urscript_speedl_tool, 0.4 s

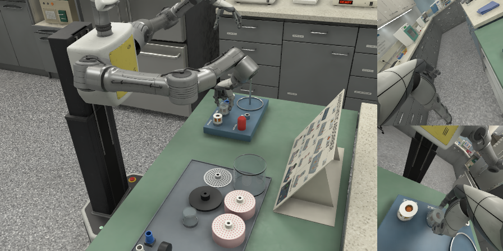R 98 868 1417, 0 100 0, -73 0 68, 27, tips 14 20 134, 16 80 136, 7 47 79, -11 44 71. L 153 680 1890, -1 100 0, -100 -1 -5, 104, tips 9 10 133, 25 -112 135, 7 -113 135, -11 -113 131. Base. Camera 954, -4 56 83, 100 7 0

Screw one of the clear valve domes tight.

speedl(in_tool([-0.001, 0.001, 0.000, 0.00, 0.00, 0.63]), a=5) # right
rq_move(228) # right
set_thumb([0.000, 0.012, -0.003]) # right
set_index([0.000, -0.007, -0.001]) # right
set_middle([0.000, 0.000, -0.009]) # right
set_ring([0.000, 0.000, -0.006]) # right
speedl(in_tool([0.000, 0.000, 0.000, 0.00, 0.00, 0.00]), a=5) # left
rq_move(0) # left
set_thumb([0.000, 0.000, 0.000]) # left
set_index([0.000, 0.000, 0.000]) # left
set_middle([0.000, 0.000, 0.000]) # left
set_ring([0.000, 0.000, 0.000]) # left
set_base([0.000, 0.000, 0.000])
